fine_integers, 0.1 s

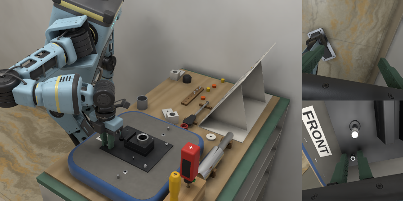R 201 -529 924, -3 1 -100, 86 -51 -3, 19. L -24 279 340, -4 9 -100, 50 87 6, 110. Base. Camera 417 -1365 1648, -6 84 -54, 100 7 0
20144,-52862,92359,-27084,-15458,279,1940,-2423,27926,34038,-7908,-29724,-1165,11000,0,0,0

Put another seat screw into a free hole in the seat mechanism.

20150,-52868,92459,-27061,-15464,291,1948,-2412,27939,34047,-7907,-29720,-1172,11000,-10,-1,-1
